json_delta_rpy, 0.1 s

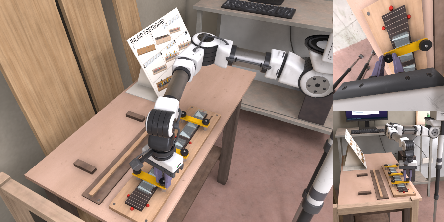R 507 451 60, 0 0 -100, 100 -5 0, 23. Base. Camera 175 887 753, 46 -64 -62, -82 -57 -2

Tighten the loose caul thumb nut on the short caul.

{"arm": {"position": {"x": 0.0, "y": 0.0, "z": -0.3}, "rotation": {"roll": 0.0, "pitch": 0.0, "yaw": -12.9}, "grip": 0.13}}
